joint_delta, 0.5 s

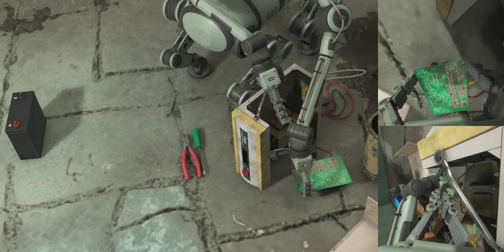R joints 37 -21 -88 58 -153 47 118, 375 397 267, 19 56 -81, -46 -67 -58, 5. L joints 10 35 -24 47 46 -55 -49, 398 484 41, -3 2 -100, -62 -78 0, 116. Torso joints 24. Camera 1375 1085 1668, -44 -49 -76, -65 75 -11

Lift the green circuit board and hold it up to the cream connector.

R500500500501500500500495 L498501500502500500500485
